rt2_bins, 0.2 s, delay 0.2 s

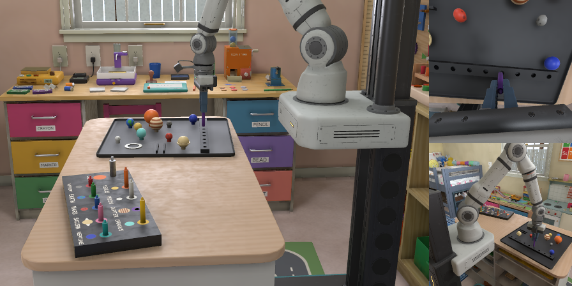R 395 -268 94, 0 0 -100, 12 -99 0, 9. Base. Camera 527 1598 553, -9 -95 -30, -100 9 1

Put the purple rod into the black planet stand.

0 138 161 136 128 128 128 255 128 128 128
